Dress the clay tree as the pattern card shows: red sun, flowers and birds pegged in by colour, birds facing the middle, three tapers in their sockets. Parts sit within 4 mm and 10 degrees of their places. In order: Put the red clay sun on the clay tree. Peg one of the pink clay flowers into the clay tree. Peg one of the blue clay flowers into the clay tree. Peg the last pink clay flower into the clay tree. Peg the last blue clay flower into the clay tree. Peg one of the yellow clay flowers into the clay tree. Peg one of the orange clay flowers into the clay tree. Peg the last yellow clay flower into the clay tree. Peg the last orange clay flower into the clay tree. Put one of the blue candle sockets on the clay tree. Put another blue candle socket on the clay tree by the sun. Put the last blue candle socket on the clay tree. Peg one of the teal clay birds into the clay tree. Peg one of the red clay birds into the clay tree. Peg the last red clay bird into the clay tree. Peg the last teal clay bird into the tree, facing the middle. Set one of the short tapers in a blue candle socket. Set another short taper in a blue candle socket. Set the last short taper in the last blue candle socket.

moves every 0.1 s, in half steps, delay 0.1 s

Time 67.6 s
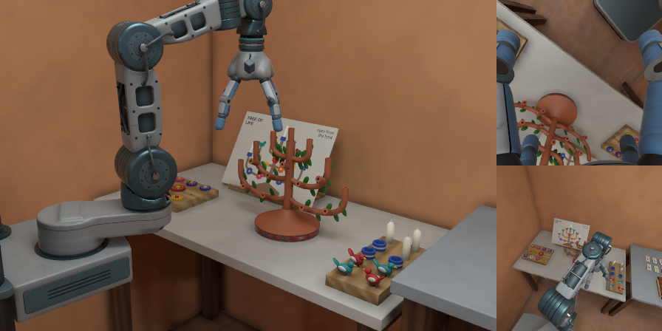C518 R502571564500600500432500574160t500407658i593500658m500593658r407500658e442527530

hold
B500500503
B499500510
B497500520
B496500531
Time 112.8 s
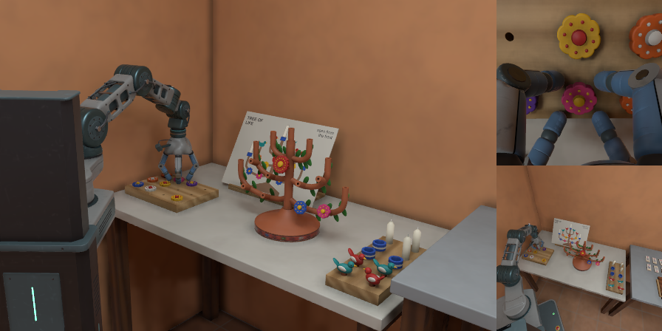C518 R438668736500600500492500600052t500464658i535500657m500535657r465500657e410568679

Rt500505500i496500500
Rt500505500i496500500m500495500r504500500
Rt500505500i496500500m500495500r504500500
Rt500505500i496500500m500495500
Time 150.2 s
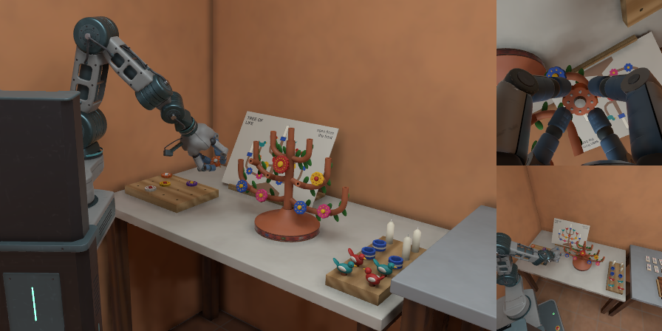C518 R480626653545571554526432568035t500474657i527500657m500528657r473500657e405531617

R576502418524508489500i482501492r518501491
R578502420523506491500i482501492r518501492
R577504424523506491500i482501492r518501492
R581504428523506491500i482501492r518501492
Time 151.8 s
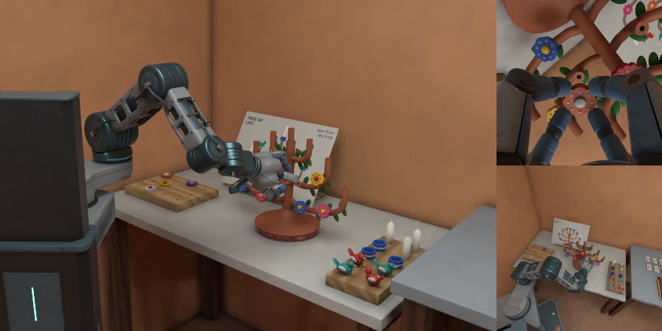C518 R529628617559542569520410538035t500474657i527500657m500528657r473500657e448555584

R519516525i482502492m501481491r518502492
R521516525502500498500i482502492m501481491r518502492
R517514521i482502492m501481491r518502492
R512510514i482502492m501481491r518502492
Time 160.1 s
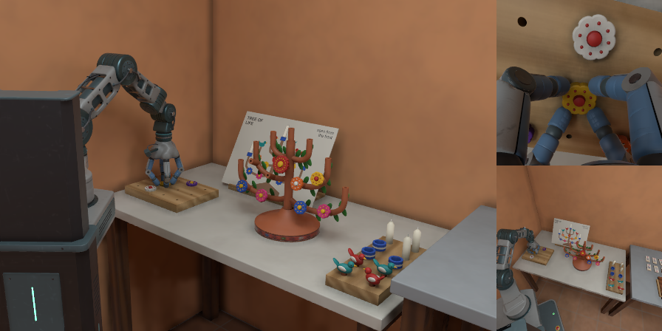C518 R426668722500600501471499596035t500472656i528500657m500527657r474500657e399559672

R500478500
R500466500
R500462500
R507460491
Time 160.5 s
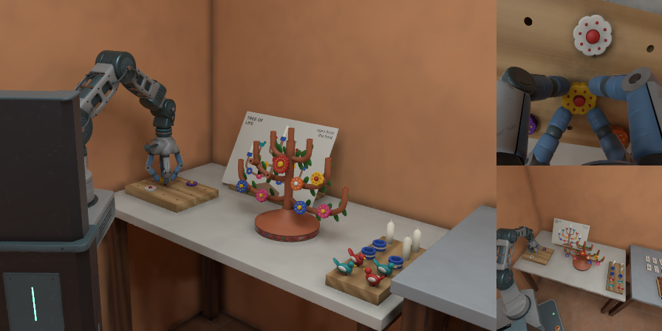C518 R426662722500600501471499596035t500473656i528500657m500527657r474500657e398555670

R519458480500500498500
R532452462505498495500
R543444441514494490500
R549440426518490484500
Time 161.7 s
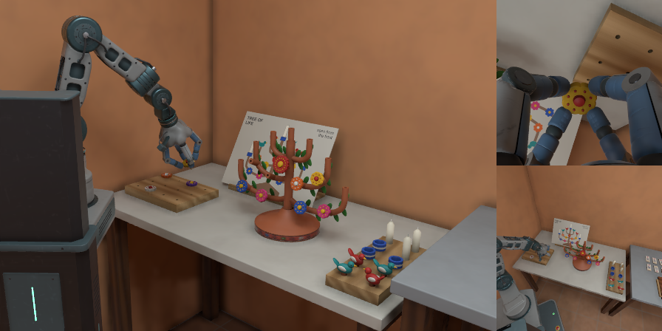C518 R455633676533586540450480584035t500473656i528500657m500527657r474500657e386528627

R559480407520492474500e513508461
R562484406520492474500e540512459
R569488409520492474500
R575490413520492472500
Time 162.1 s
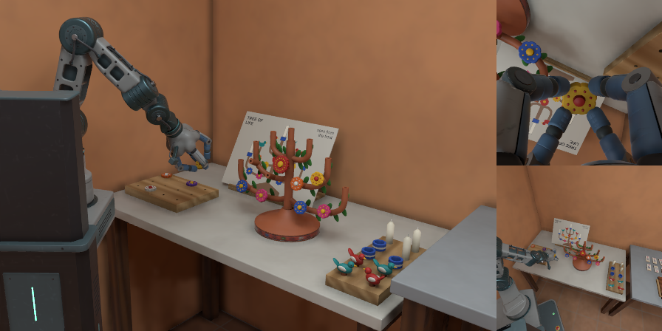C518 R466629659544573552441479578035t500473656i528500657m500527657r474500657e389530621

R578492416520492472500
R583496425520494472500e606544424
R592500434520494472500e612552421
R598502449516496474500
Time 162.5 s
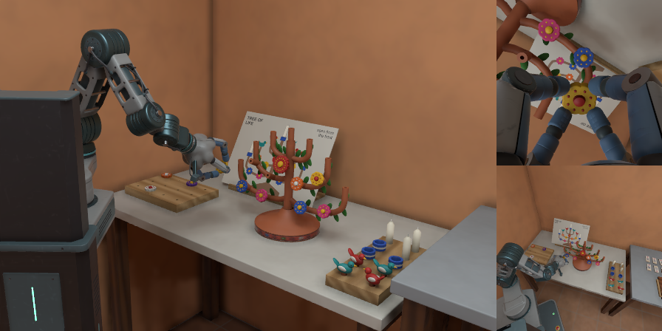C518 R484627643554554564433481572035t500473656i528500657m500527657r474500657e408536607

R598504463513496482500
R585504482508498489500
R567506495
R540504504
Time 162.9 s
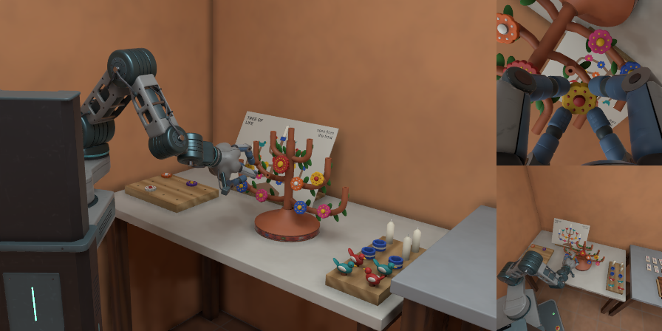C518 R503627635558543569429484569035t500473656i528500657m500527657r474500657e427547596

R516502504i482499492m500483493r517499492
hold
hold
hold
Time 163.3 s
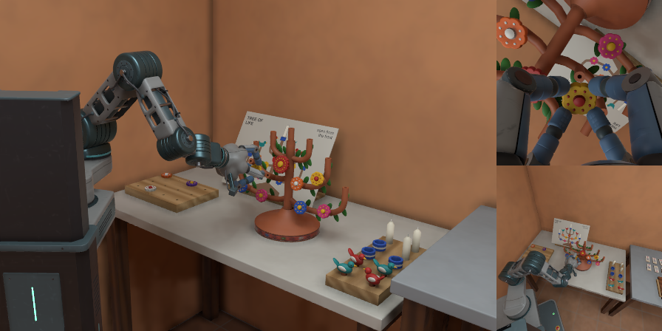C518 R507627636558543569429484569035t500473656i528500657m500527657r474500657e430549596

hold
R510508514502500500500
R521514525502498500500
R522516527
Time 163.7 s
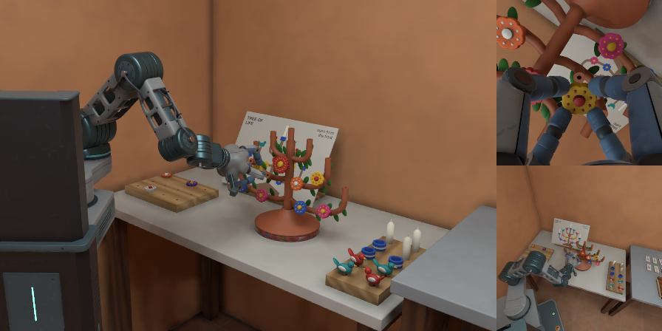C518 R508629638558542570429484569035t500473656i528500657m500527657r474500657e431550596

R515512520
R512508516
R512508514
R512508514
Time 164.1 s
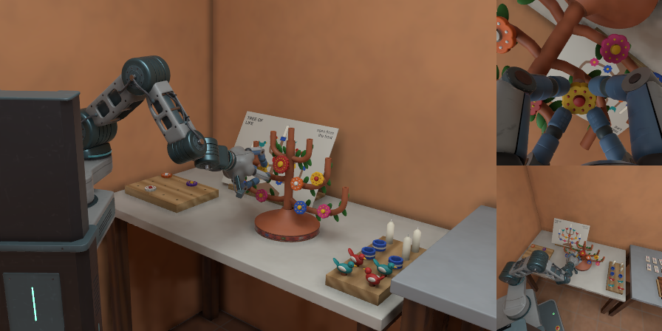C518 R512631643558542570429484568035t500473656i528500657m500527657r474500657e436553599

R512508514i482499492r517499492
R512508516i482499492r517499492
R512510516i482499492r517499492
R510508514i482499492m501483493r517499492
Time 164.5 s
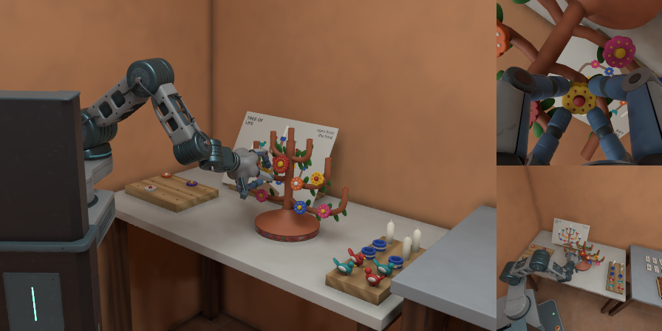C518 R515633645558542570429484568035t500473656i528500657m500527657r474500657e438554600

R509506509i482499492m501483493r517499492
Ri482499492m501483493r517499492
Ri482499492m501483493r517499492
Rt500510497i482499492m501483493r517499493
Ri482499492m501483493r517499493
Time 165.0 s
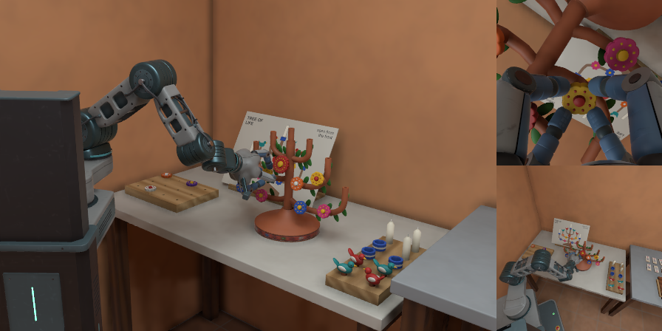C518 R516634647558542570429484568035t500473656i528500657m500527657r474500657e439555601

Rt500507498i487499495m501487495r513499495
Rt500502498i495500498m500496498r505500498
Rt500499500i501500500m500501500r499500500
Rt500497500i503500500m500503500r497500500
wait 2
R498498498t500496500i504500500m500506500r495500500
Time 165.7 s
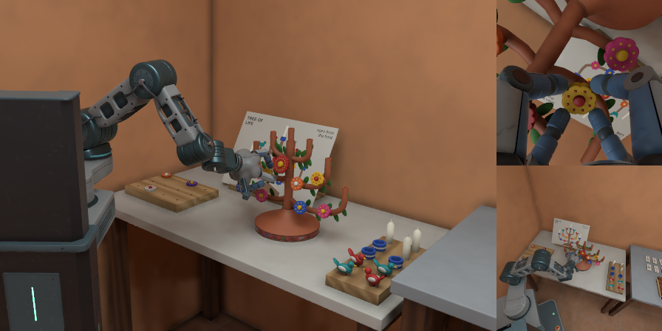C518 R516634647558542570429484568041t500469657i531500657m500530657r471500657e439555601

R488490484i504500500r494500500
R473484474t500496500i504500500m500505500
R450482479500500502500t500498500
R430488496497500506500t500498500
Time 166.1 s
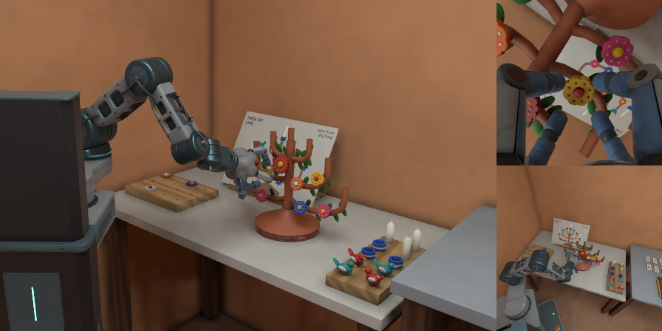C518 R510631643558543570429483569051t500465657i535500657m500535657r465500657e434552599

R414494524494502513500t500499501
R407498548491506523500
R408500564486508526500m500501500r499500500
R413500573484508528500
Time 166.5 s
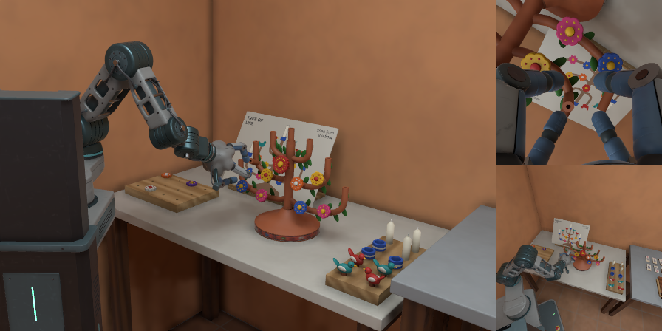C518 R491631652554554564435478573052t500464658i535500657m500535657r465500657e419541609

R418502579484508530500
R424504584484510530500
R427504589484510528500
R431504591484512528500
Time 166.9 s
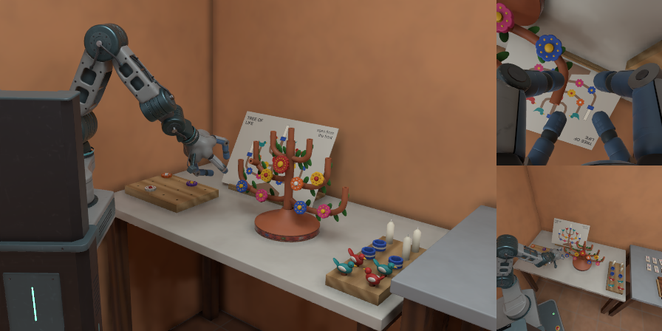C518 R476632667546570555444474579053t500464658i535500657m500536657r464500657e405534620

R435504592482512528500
R436506594482512526500
R438510594483514524500
R440514597483514524500
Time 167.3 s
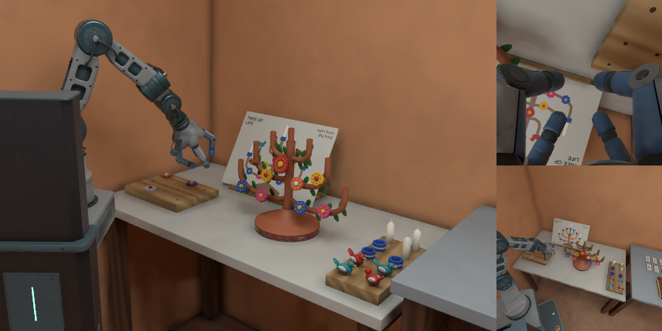C518 R462634686535584542456474586053t500464658i535500657m500536657r464500657e394531631

R442516597482514526500
R444518597481514524500
R446522597481514522500
R444526595481516522500
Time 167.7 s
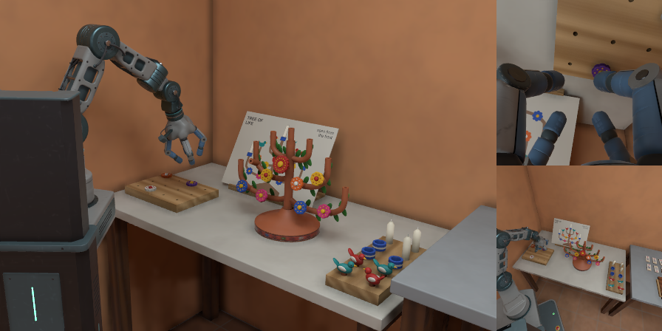C518 R449638707522594527470480593053t500464658i535500657m500536657r464500657e393536644

R447530594481516522500
R449534594481514522500
R449538594481514520500
R447542590481514518500
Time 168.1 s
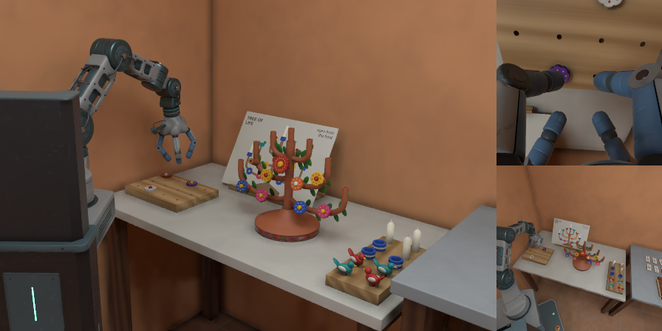C518 R436646729507599508486493599053t500464658i535500657m500536657r464500657e399551667

R448548584486510514500
R451550574493506509500
R464544556
R475534535
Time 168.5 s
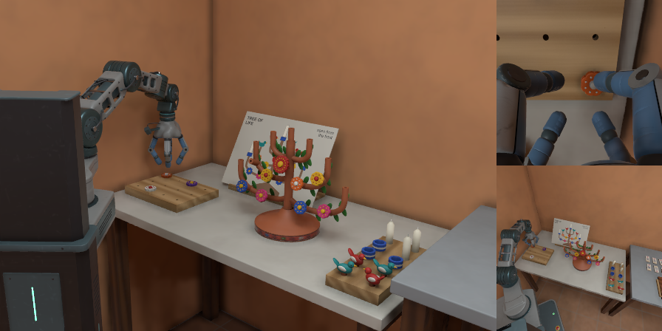C518 R426656745501600499492501600053t500464658i535500657m500536657r464500657e401568681

R490518517
hold
hold
hold
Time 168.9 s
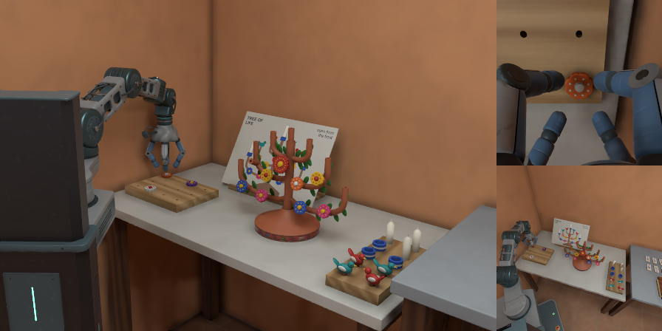C518 R424659747501600500492500600053t500464658i535500657m500536657r464500657e401571682

R500512500
R500526500
R502532500500500502500
R502530500
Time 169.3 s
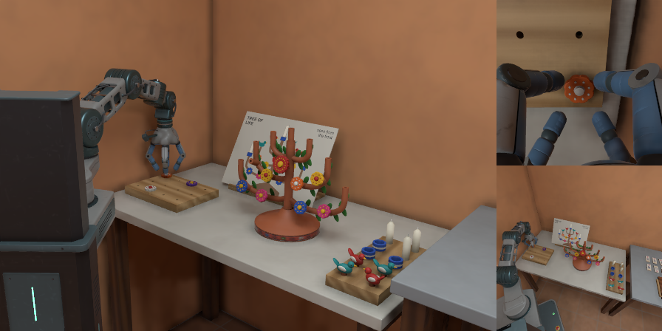C518 R424663747500600500492500600053t500464658i535500657m500536657r464500657e401573683

R500526500
R500520502
R500514500
R502508498
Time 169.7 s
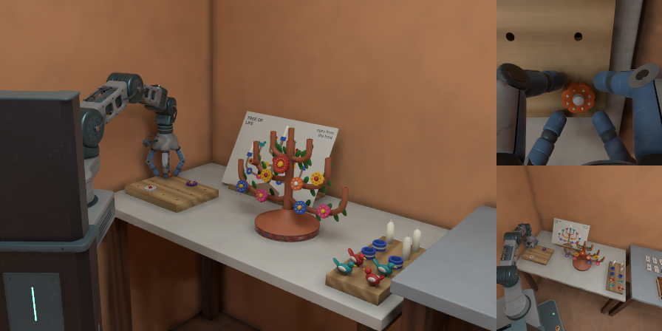C518 R424667747500600500492500600053t500464658i535500657m500536657r464500657e402575684

hold
R500502500
Rt500505500i496500500m500496500r504500500
hold
Rm500496500r504500500
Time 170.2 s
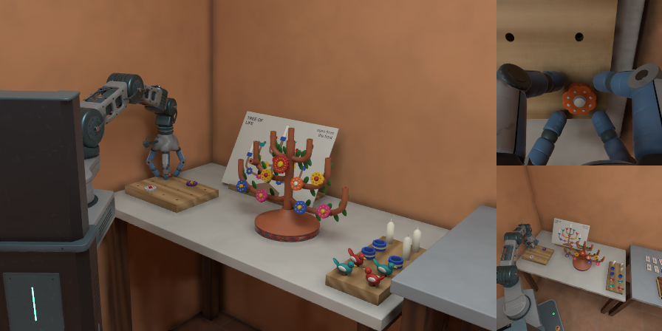C518 R424668747500600500492500600047t500468657i533500657m500534657r466500657e402575684

Rt500505500i496500500m500496500r504500500
Rt500505500m500496500r504500500
Rt500505500i496500500m500496500r504500500
Rt500505500i496500500m500496500r504500500
Rt500500499m500501500r504500500
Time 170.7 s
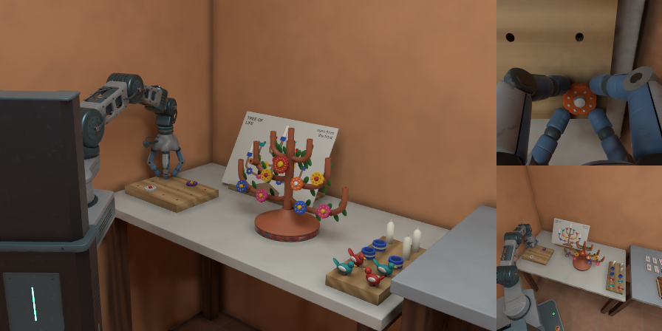C518 R424668747500600500492500600039t500472658i528500657m500530658r472500658e402575684

Rt500503499i498500499m500496499r503500499
Rt500507497i491500496m500489496r509500496
Rt500512495i484500493m500482492r515500493
Rt500512495i483500493m500481492r517500493
R500494500i483500493
R500480500r516500493
R500466500
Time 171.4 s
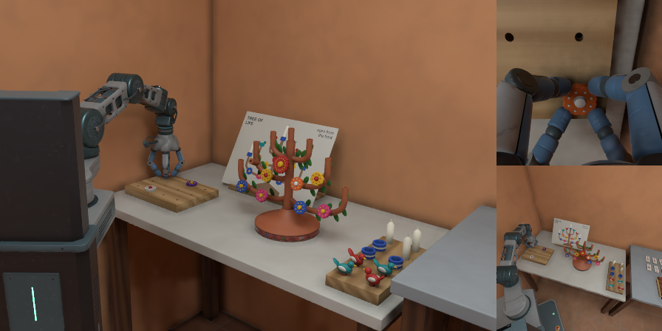C518 R424667747500600500492500600035t500474657i527500657m500528657r473500657e402574683

R500460500
R505460495
R514460484500500498500e494470483
R525454465505500495500e486448468
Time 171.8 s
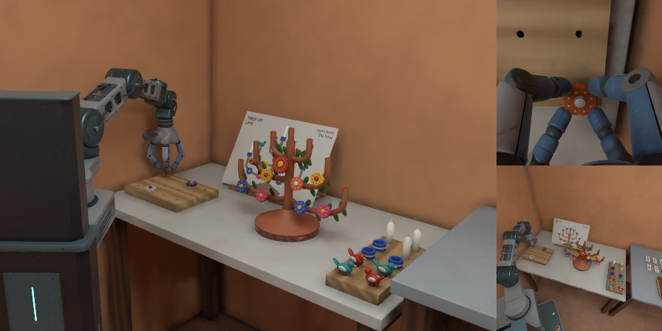C518 R425660746500600501492499600035t500474657i527500657m500528657r473500657e402571682

R534446444509500491500
R538440429516500488500
R540442419518500484500
R536446412521500481500
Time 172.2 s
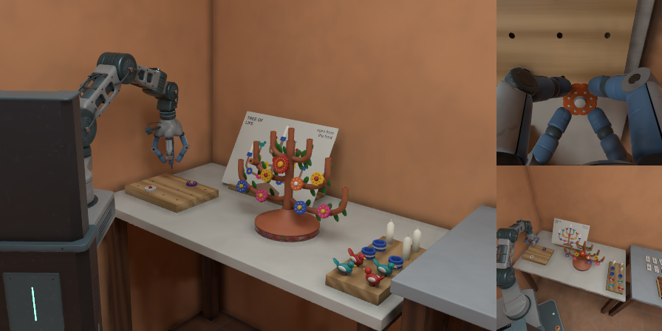C518 R432649736506599508492492599035t500474657i527500657m500528657r473500657e398555671

R535450408521500479500
R533454406521500481500
R534458404521500481500
R534462404521502481500
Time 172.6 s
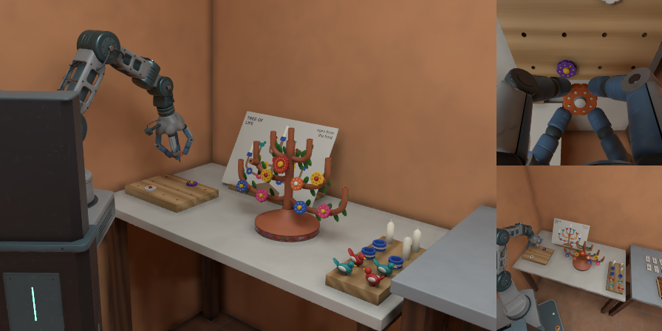C518 R440638717520595525489477597035t500474657i527500657m500528657r473500657e390539651

R534464404521502481500
R536468404521500483500
R538472402521500483500
R540474403521500481500
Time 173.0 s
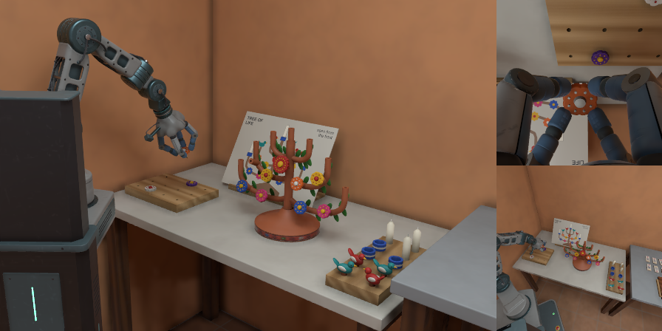C518 R449628694535584542484461591035t500474657i527500657m500528657r473500657e381529629

R542476405523500481500
R547478406523500483500e503502464
R553482406523500483500e523510465
R556484405523500481500
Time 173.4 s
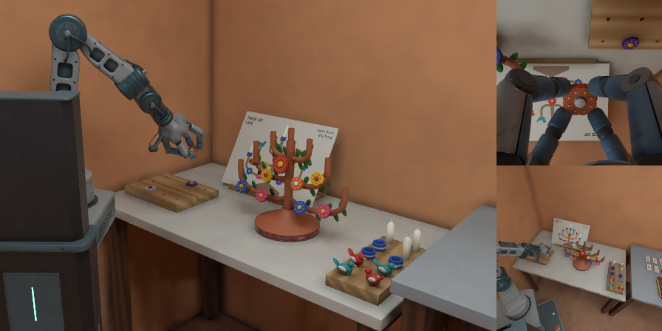C518 R458623674545570555477449583035t500474657i527500657m500528657r473500657e381529621

R567486410523502481500
R576490418523502481500
R579494424523500481500
R585498437520500485500e609538444
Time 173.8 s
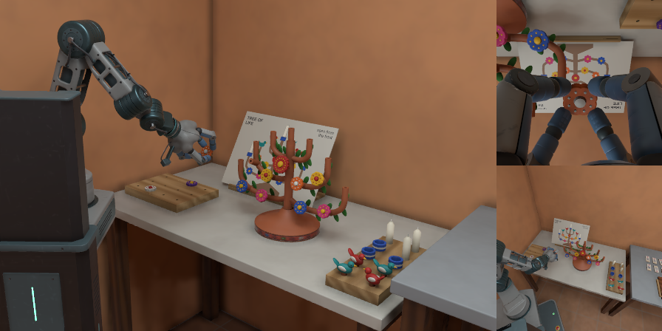C518 R470620658554555564471441575035t500474657i527500657m500528657r473500657e392532614

R591502454514500490500e611530459
R584502473509500493500e591522472
R562504490e562518486
R535504499
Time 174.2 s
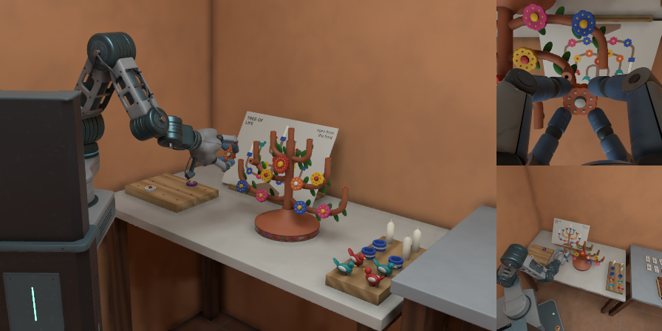C518 R490619647558542570465436568035t500474657i527500657m500528657r473500657e417539604

R516502502
hold
hold
hold
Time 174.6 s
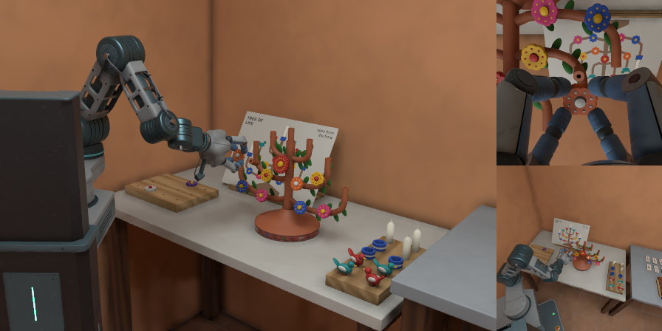C518 R494619647558542570465436568035t500474657i527500657m500528657r473500657e418540604

R511510512
R521518523
R523518525
R517512521
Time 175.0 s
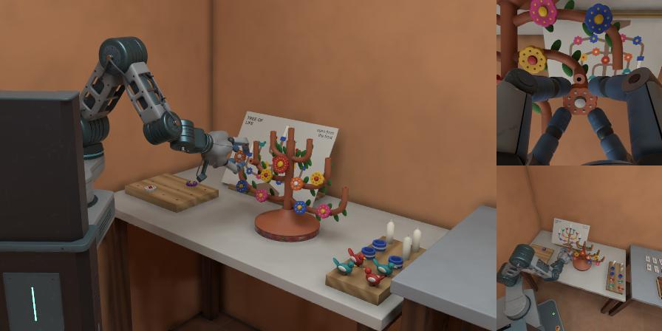C518 R496622651558542570465436568035t500474657i527500657m500528657r473500657e422542605

R512508514
R510508514
R512508514
R512508516
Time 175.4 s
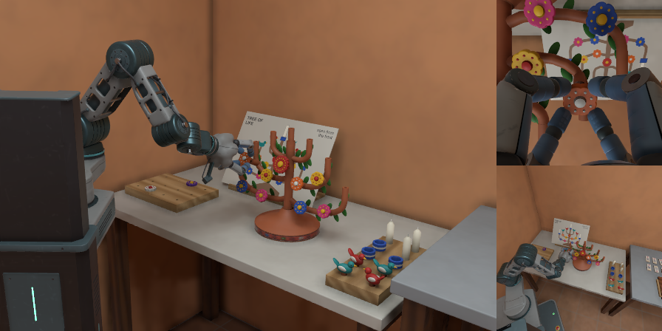C518 R499624654558542570465436568035t500474657i527500657m500528657r473500657e424543606

R512510516
R512510514
R511508512
R509506509
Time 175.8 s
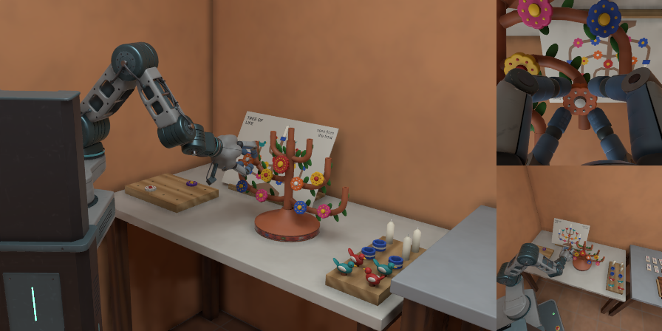C518 R502626657558542570465436568035t500474657i527500657m500528657r473500657e427545608

hold
R502500502
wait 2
Rt500505499i491500497m500490497r508500497
Rt500501500i501500500m500501500r501500500
Rt500498500i502500500m500502500r498500500
Rt500496500i504500500m500504500r496500500
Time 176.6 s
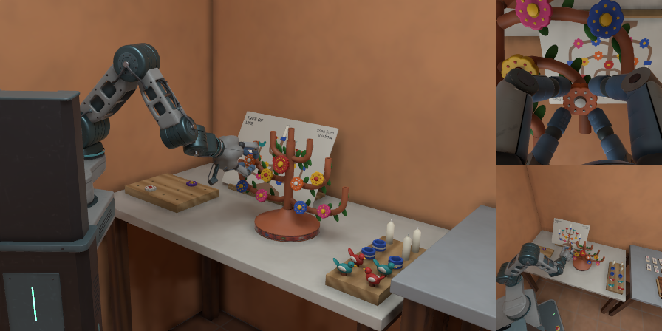C518 R503626658558542570465436568038t500473657i529500657m500530657r472500657e428545609

hold
Rt500498500
Rt500498500m500500499
Rt500498500m500500499r499500500
R495496493t500496500i502500500m500502500r497500500
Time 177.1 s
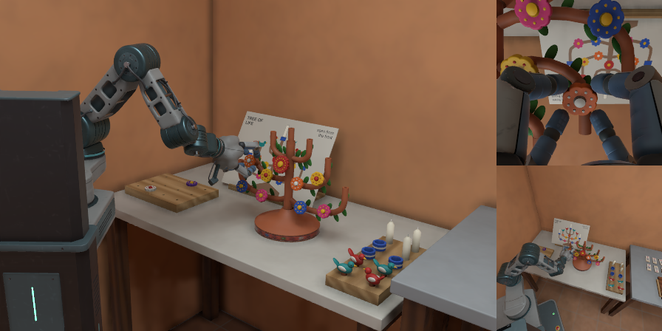C518 R503626658558542570465436568044t500470657i532500657m500533657r469500657e428545609

R483488479i503500500
R472484472494498499500
R465486473480492499500
R464490481465486501500
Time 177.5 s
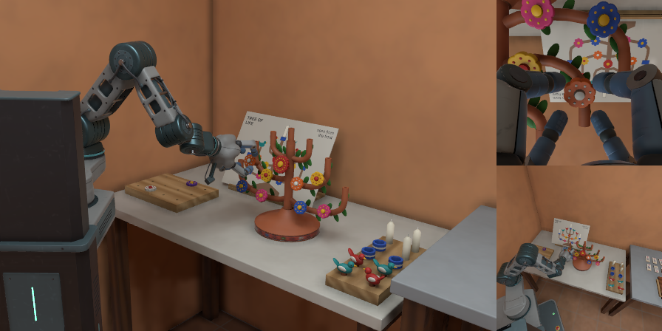C518 R499624654558544569464438570049t500466657i534500657m500534657r466500657e421541608

R465496489455482502500
R467500493453480504500
R466502495453478504500
R468504498453476506500
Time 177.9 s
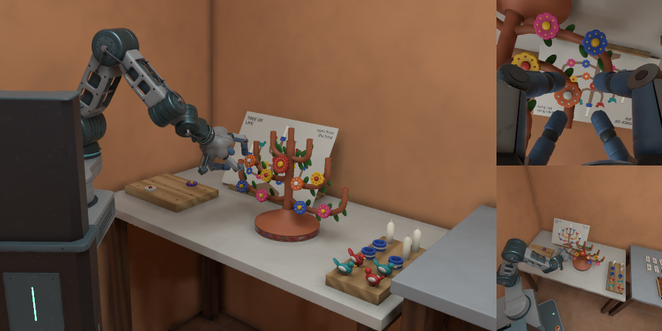C518 R491624651548565559455461580049t500466657i535500657m500534657r466500657e409534615

R467506502454474508500
R469508504456472508500
R469508508456472510500
R470510510458470510500
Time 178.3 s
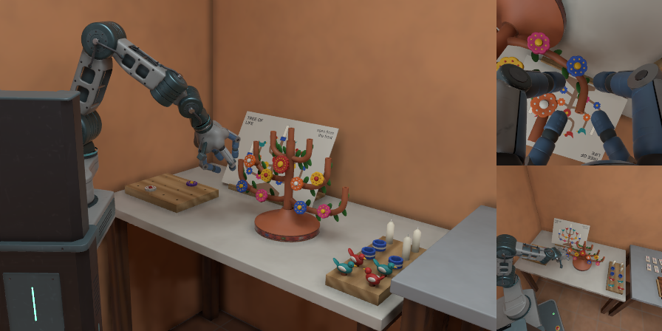C518 R484626651536582545442482579049t500466657i535500657m500534657r466500657e404532620

R470512512460468513500
R472516510462468515500
R474516513464468515500
R472516514465466517500
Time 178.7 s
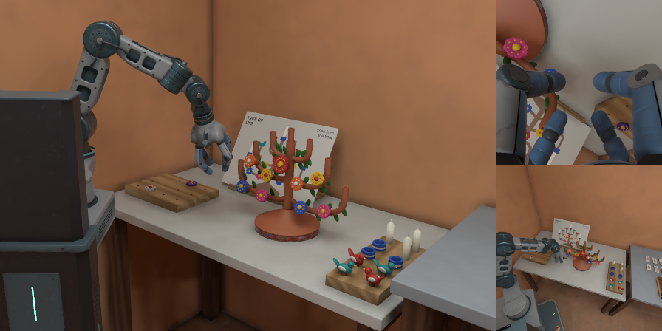C518 R477629652520595525426498567049t500466657i535500657m500534657r466500657e403532625

R471518516467466520500
R471520516471472518500
R472520514480480513500
R476514511491490507500
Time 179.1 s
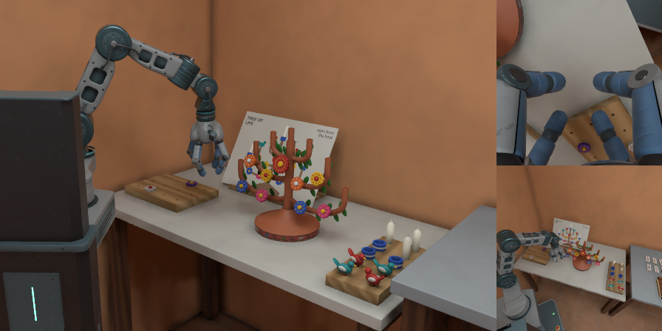C518 R471633655503600505412501547049t500466657i535500657m500534657r466500657e407535632

R487508504
hold
R500500500500500500500
hold
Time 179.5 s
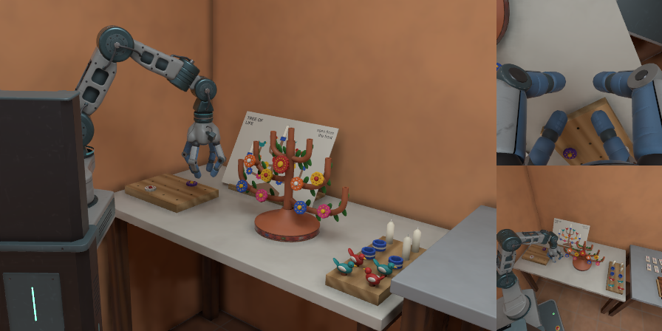C518 R468635656500600501410500543049t500466657i535500657m500534657r466500657e408536634

B499500497
B495500488
B489500474
R503500496 B484500460
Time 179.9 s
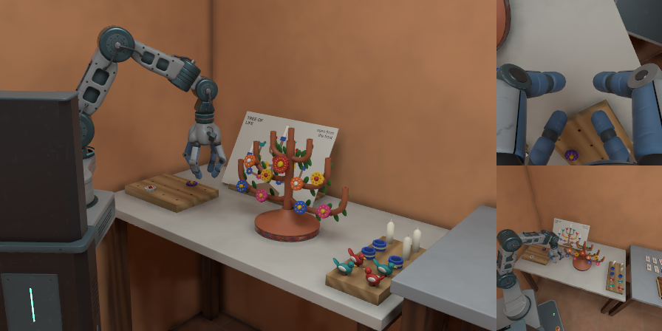C518 R471635651500600500411500546049t500466657i535500657m500534657r466500657e410536631

B479501449
R502500498 B475501439
R503498496 B472502432
B470502426
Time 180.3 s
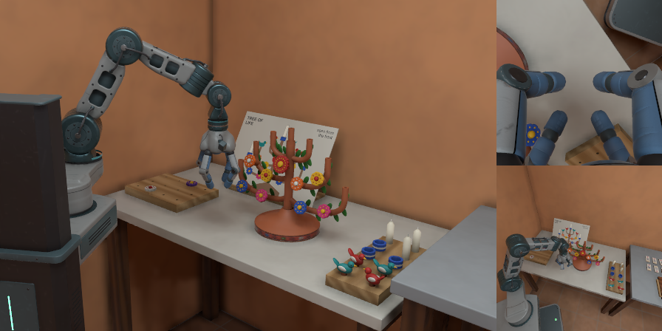C518 R482635628500600500419500559049t500466657i535500657m500534657r466500657e417536620

B469502424
B469502425
B469502426
B471502431
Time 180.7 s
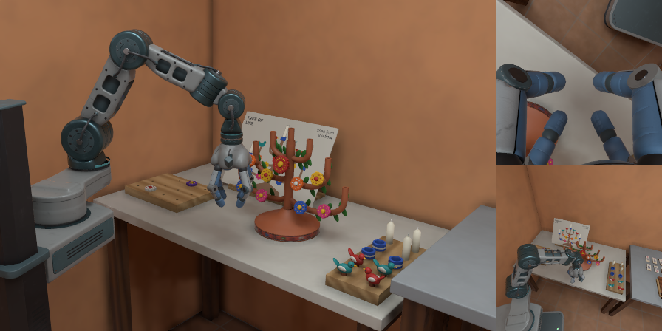C518 R492635590500600501435500576049t500466657i535500657m500534657r466500657e427536597

B474502439
B478502449
B483501460
R500500502 B488501473
